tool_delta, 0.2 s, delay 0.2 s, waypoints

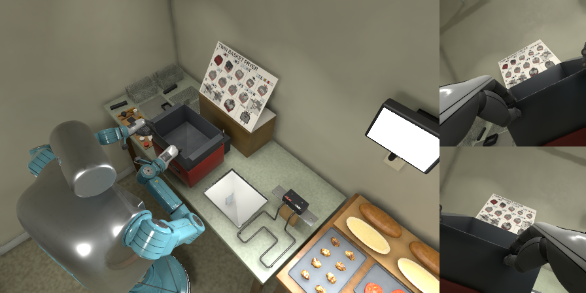R -215 1093 835, 17 75 64, 70 -54 46, 0, tips 16 39 124, 21 52 125, 4 51 125. L -338 1094 961, 59 78 23, -48 56 -67, 0, tips 15 -41 123, 21 -53 125, 4 -53 125. Base. Camera 2139, -1 78 62, 100 1 0

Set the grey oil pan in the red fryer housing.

R477466546498501500500t508546469i497467479m502480485 L484535547502499500500t507456470i498533480m501519487 B500499500
